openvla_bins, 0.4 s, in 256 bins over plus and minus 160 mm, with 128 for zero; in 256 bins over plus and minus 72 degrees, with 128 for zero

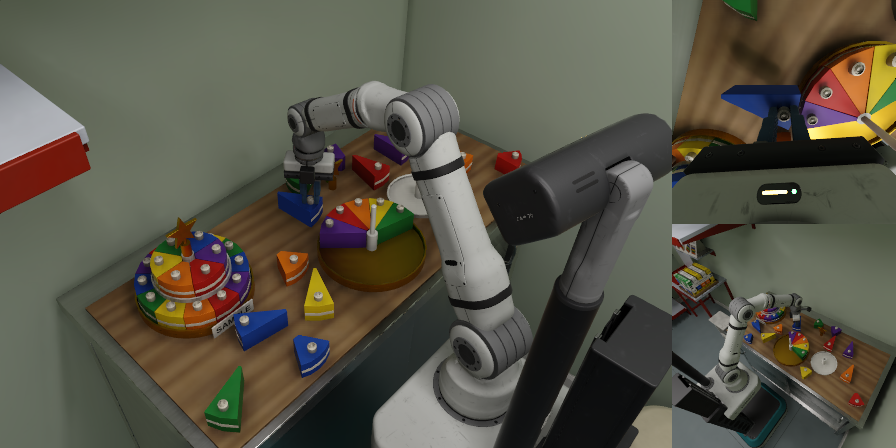R -61 -63 1418, 0 73 68, 100 6 -7, 18. Base. Camera 1941, 0 -73 -68

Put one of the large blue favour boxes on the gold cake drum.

172 107 108 128 116 118 35 128 128 128
